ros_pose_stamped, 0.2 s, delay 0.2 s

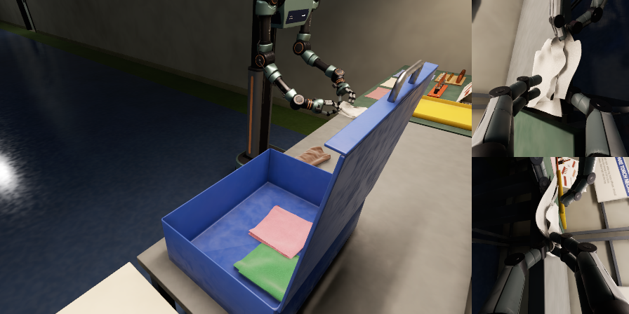R 495 -81 836, 78 61 -17, 21 1 98, 0, tips 0 -5 147, 12 7 148, -12 5 147. L 513 25 848, 64 -62 -45, -58 -2 -81, 27, tips 0 22 145, 12 -21 146, -12 -23 146. Base. Camera 1050 -1586 1458, -56 63 -54, 75 66 0
right_pose: {position: {x: 0.4948, y: -0.0805, z: 0.8355}, orientation: {x: 0.378, y: 0.665, z: 0.595, w: 0.247}}
right_gripper: {position: 0.0000}
right_thumb: {thumb_x: 0.0000, thumb_y: -0.0047, thumb_z: 0.1465}
right_index: {index_x: 0.0115, index_y: 0.0065, index_z: 0.1477}
right_middle: {middle_x: -0.0115, middle_y: 0.0054, middle_z: 0.1471}
left_pose: {position: {x: 0.5128, y: 0.0251, z: 0.8479}, orientation: {x: -0.491, y: 0.695, z: -0.517, w: 0.096}}
left_gripper: {position: 0.0266}
left_thumb: {thumb_x: 0.0000, thumb_y: 0.0216, thumb_z: 0.1453}
left_index: {index_x: 0.0115, index_y: -0.0208, index_z: 0.1464}
left_middle: {middle_x: -0.0115, middle_y: -0.0234, middle_z: 0.1461}
base: {forward: 0.0000, left: 0.0000, turn_left: 0.000}

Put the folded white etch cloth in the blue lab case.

right_pose: {position: {x: 0.4946, y: -0.0805, z: 0.8356}, orientation: {x: 0.378, y: 0.666, z: 0.595, w: 0.247}}
right_thumb: {thumb_x: 0.0000, thumb_y: 0.0281, thumb_z: 0.1233}
right_index: {index_x: 0.0115, index_y: -0.0198, index_z: 0.1324}
right_middle: {middle_x: -0.0115, middle_y: -0.0199, middle_z: 0.1328}
left_pose: {position: {x: 0.5085, y: 0.0237, z: 0.8444}, orientation: {x: -0.490, y: 0.697, z: -0.516, w: 0.092}}
left_gripper: {position: 0.0135}
left_thumb: {thumb_x: 0.0000, thumb_y: 0.0136, thumb_z: 0.1453}
left_index: {index_x: 0.0115, index_y: -0.0146, index_z: 0.1464}
left_middle: {middle_x: -0.0115, middle_y: -0.0171, middle_z: 0.1461}
